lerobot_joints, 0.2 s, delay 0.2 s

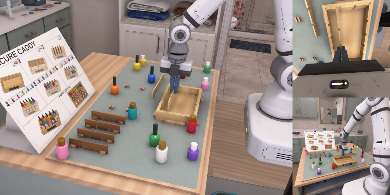R joints -11 15 126 -2 40 -77, 455 68 92, 0 -2 -100, -100 1 0, 3. Torso joints 522. Base. Camera 336 1026 601, 20 -84 -50, -97 -25 4
{"j1.pos": -10.6, "j2.pos": 14.6, "j3.pos": 125.9, "j4.pos": -2.1, "j5.pos": 39.9, "j6.pos": -77.0, "grip.pos": 3, "t1.pos": 522.0, "forward.pos": 0.0, "left.pos": 0.0, "turn_left.pos": 0.0}

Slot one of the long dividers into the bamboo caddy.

{"j1.pos": -9.0, "j2.pos": 14.5, "j3.pos": 127.7, "j4.pos": -3.4, "j5.pos": 38.1, "j6.pos": -77.7, "grip.pos": 0, "t1.pos": 522.1, "forward.pos": 0.0, "left.pos": 0.0, "turn_left.pos": 0.0}
